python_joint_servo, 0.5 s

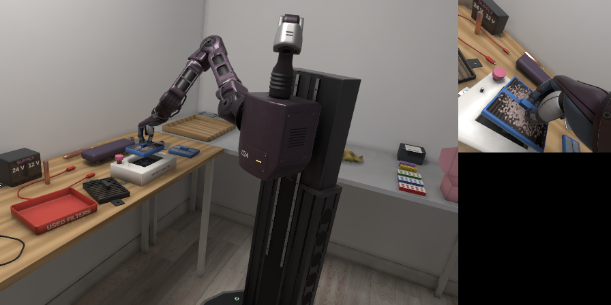R joints 26 129 -65 138 -136 51 -64, 240 -475 123, 0 0 -100, 43 -90 0, 7, tips 13 29 105, 21 48 106, 4 49 105, -8 34 51, -18 33 46. Torso joints 613. Base. Camera 712 639 543, -58 -74 -34, -80 59 11
arm.servo_j([0.460, 2.250, -1.127, 2.417, -2.380, 0.890, -1.114])
arm.gripper.move(0.007)
arm.move_thumb(0.013, 0.029, 0.105)
arm.move_index(0.021, 0.048, 0.106)
arm.move_middle(0.004, 0.049, 0.105)
arm.move_ring(-0.008, 0.034, 0.051)
arm.move_little(-0.018, 0.033, 0.046)
torso.move(0.613)
base.move(0.000, 0.000, 0.000)

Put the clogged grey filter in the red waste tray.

arm.servo_j([0.167, 2.196, -0.721, 2.148, -1.869, 1.194, -0.875])
arm.gripper.move(0.000)
arm.move_thumb(0.015, 0.048, 0.098)
arm.move_index(0.018, 0.038, 0.102)
arm.move_middle(0.005, 0.040, 0.101)
arm.move_ring(-0.008, 0.034, 0.048)
arm.move_little(-0.018, 0.034, 0.044)
